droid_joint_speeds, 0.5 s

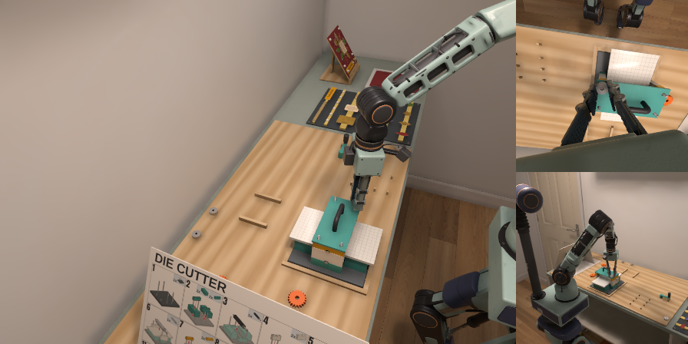R joints 61 35 71 122 -43 53 11, 419 -28 968, 0 0 -100, -40 92 0, 23. Torso joints 377. Base. Camera 338 681 1657, 35 -67 -65, -90 -43 -4

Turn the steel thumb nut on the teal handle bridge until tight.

[-0.30, -0.29, -0.45, -0.01, 0.42, -0.20, 1.60, 1.00, -0.002, 0.000, 0.000, 0.000]
